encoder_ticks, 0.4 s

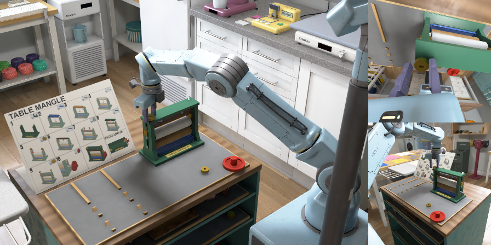R joints -33 50 -30 61 -2 88 137, 669 210 205, 0 0 -100, 38 -92 0, 36. Torso joints 547. Base. Camera -486 949 1005, 68 -51 -52, -61 -79 -2
1676,2618,1705,2748,2027,3046,3608,36,547,0,0,2048

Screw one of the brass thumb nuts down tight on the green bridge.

1717,2623,1788,2709,1959,3056,3326,36,547,0,0,2048
